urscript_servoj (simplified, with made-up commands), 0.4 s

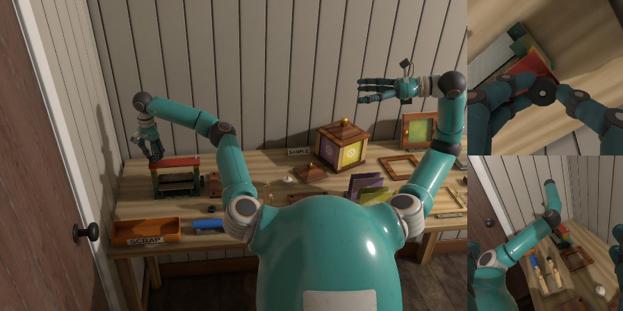R joints 118 66 12 113 118 -85 125, 311 -123 1294, 22 96 -19, 96 -25 -16, 126, tips 0 -75 146, 12 74 147, -12 74 147. L joints 135 35 90 68 -100 -105 158, 502 567 944, 0 1 -100, 58 82 1, 19, tips 0 18 145, 12 -17 146, -12 -19 146. Torso joints 299. Base. Camera -812 234 1878, 81 2 -58, 0 -100 -3
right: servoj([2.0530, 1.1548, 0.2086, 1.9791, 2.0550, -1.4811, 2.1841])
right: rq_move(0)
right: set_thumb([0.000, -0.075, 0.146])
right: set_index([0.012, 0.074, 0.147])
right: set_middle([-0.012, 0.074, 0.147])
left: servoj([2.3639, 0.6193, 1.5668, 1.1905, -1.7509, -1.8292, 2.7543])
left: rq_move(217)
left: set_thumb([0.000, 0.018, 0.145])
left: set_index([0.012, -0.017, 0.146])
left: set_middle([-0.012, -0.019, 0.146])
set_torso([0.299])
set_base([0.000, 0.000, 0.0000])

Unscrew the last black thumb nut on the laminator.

left: servoj([2.3668, 0.6213, 1.5675, 1.1840, -1.7522, -1.8301, 2.6437])
left: rq_move(208)
left: set_thumb([0.000, 0.021, 0.145])
left: set_index([0.012, -0.020, 0.146])
left: set_middle([-0.012, -0.022, 0.146])
set_base([0.000, 0.000, -0.0001])
